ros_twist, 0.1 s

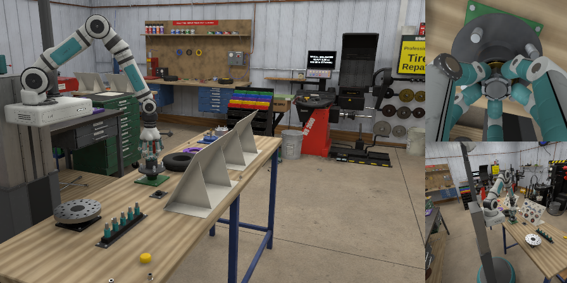R 463 265 127, 0 0 -100, -58 -81 0, 33, tips 0 -23 146, 22 -7 147, 15 20 147, -16 20 147, -22 -8 146. Base. Camera 1400 -1144 670, -38 88 -27, 92 40 1

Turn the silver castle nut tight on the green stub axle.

twist: {linear: {x: -0.001, y: -0.001, z: 0.003}, angular: {x: 0.00, y: 0.00, z: 1.60}}
gripper: {position: 0.034}
thumb: {thumb_x: 0.000, thumb_y: -0.013, thumb_z: -0.004}
index: {index_x: 0.023, index_y: -0.008, index_z: -0.006}
middle: {middle_x: 0.017, middle_y: 0.016, middle_z: -0.001}
ring: {ring_x: -0.005, ring_y: 0.010, ring_z: -0.003}
little: {little_x: -0.022, little_y: -0.009, little_z: 0.000}
cmd_vel: {linear: {x: 0.000, y: 0.000}, angular: {z: 0.00}}
